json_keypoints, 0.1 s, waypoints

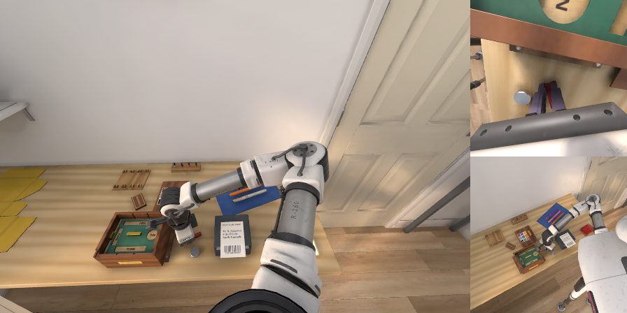R 481 273 14, 1 0 -100, 72 69 1, 11. Base. Camera 251 25 654, 72 22 -65, 30 -96 0
{"arm": {"points": [479.8, 272.7, 134.4, 469.6, 261.9, 14.3, 492.2, 283.4, 14.5]}, "base": [0.0, 0.0, 0.000]}

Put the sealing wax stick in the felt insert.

{"arm": {"points": [479.7, 272.9, 154.4, 470.3, 262.6, 34.4, 491.6, 282.6, 34.5]}, "base": [-0.1, 0.2, 0.000]}
